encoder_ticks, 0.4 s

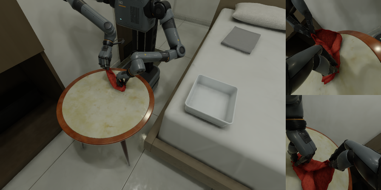R joints 98 40 -97 114 -142 65 -80, 500 60 686, 25 6 -97, 93 26 26, 0, tips 16 37 124, 24 51 125, 6 50 125, -13 48 121. L joints 7 42 -19 116 70 -72 -42, 475 158 570, 1 -7 -100, -26 96 -7, 0, tips 15 -36 124, 24 -51 125, 6 -51 125, -13 -48 121. Torso joints 401. Camera 1032 609 1285, -57 -29 -77, -49 87 3
3166,2508,949,3350,434,2786,1143,0,16,37,124,24,51,125,6,50,125,-13,48,121,2131,2522,1828,3365,2847,1228,1568,0,15,-36,124,24,-51,125,6,-51,125,-13,-48,121,401

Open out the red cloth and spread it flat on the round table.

3168,2521,948,3354,437,2778,1137,0,19,61,115,23,35,118,6,43,121,-13,47,121,2133,2541,1864,3402,2865,1209,1603,0,20,-61,114,23,-36,119,6,-45,122,-13,-48,121,401
